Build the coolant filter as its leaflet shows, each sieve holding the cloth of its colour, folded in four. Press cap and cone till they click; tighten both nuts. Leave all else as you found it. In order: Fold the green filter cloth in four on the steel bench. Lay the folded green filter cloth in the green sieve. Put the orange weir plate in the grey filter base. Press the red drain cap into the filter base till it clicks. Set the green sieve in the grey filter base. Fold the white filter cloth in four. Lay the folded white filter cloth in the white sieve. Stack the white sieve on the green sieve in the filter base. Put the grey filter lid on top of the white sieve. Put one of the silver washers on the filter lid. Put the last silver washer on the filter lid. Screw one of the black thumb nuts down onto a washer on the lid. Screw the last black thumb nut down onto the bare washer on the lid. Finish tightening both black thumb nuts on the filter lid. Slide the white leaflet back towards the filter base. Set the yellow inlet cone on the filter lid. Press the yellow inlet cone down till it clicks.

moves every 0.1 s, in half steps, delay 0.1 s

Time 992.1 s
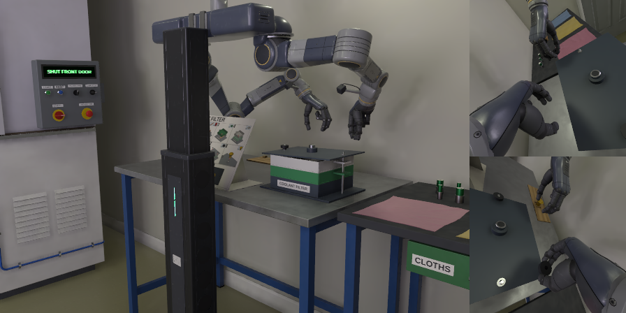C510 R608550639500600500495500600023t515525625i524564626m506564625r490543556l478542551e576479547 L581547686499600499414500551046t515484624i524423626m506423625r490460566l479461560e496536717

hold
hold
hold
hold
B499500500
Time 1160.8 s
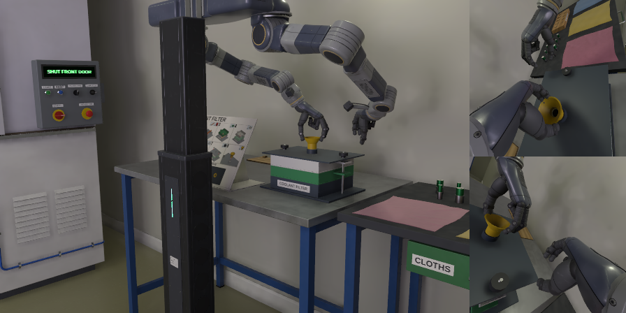C510 R609550634500591542499458591045t514516624i524577625m506576625r490540566l478539560e568476541 L570553650499600499401499513051t515486624i523420625m506421625r490457556l478458551e511491726

L497504500t503465488i499521495m499517495
Lt503469490i499524495m499515496
hold
hold
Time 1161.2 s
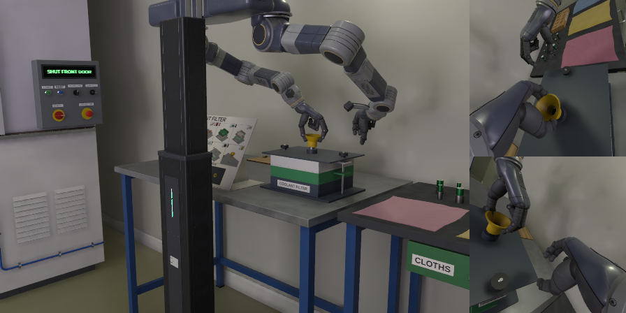C510 R610550634500591542499458591045t514516624i524577625m506576625r490540566l478539560e568476541 L570553650499600499401499513034t515475623i523424624m506429623r490457556l478458551e511491726

hold
L496502499
hold
hold
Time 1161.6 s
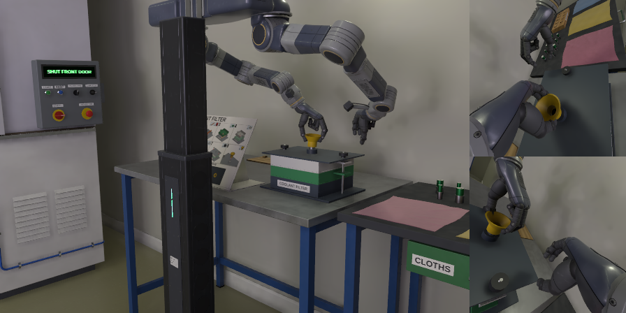C510 R610550634500591542499458591045t514516624i524577625m506576625r490540566l478539560e568476541 L570554650499600499401499513034t515476623i523424624m506429624r490457556l478458551e511491726

L497498500
hold
hold
L497500500
L497502500
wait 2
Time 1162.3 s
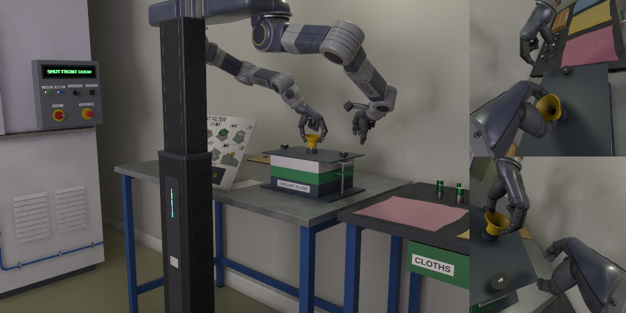C510 R610550634500591542499458591045t514516624i524577625m506576625r490540566l478539560e568476541 L570554650499600499401499513034t515476623i523424624m506429624r490457556l478458551e511492725

hold
L497502500
L497506500
hold
hold
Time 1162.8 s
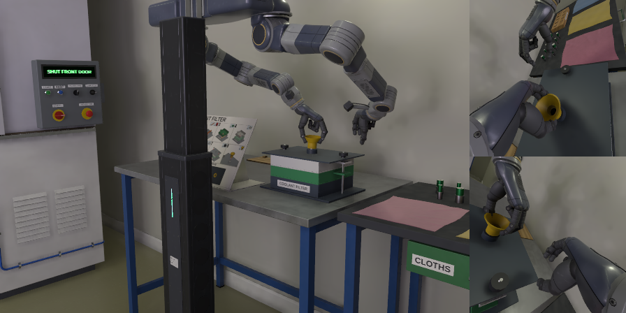C510 R610550634500591542499458591045t514516624i524577625m506576625r490540566l478539560e568476541 L570555650499600499401499513034t515476623i523424624m506429624r490457556l478458551e511492725

Lt503476493i498517497m500511496
Lt501492499i499506500m500504499
Lt500501500i500499500m500499500
Lt500502500i500498500m500498500
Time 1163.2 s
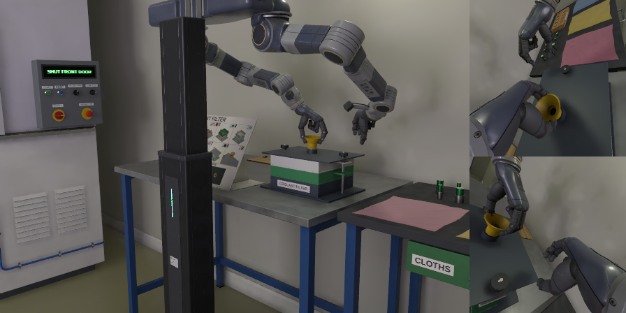C510 R610550634500591542499458591045t514516624i524577625m506576625r490540566l478539560e568476541 L570555650499600499401499513035t515477623i523424624m506429624r490457556l478458551e511492725

Lt500502500i500497500m500497500
Lt500503500i500497500m500496500
Lt500514501i500488501m500486501r500502504l501502504
Lt501525501i500480501m500479501r500501503l500501503
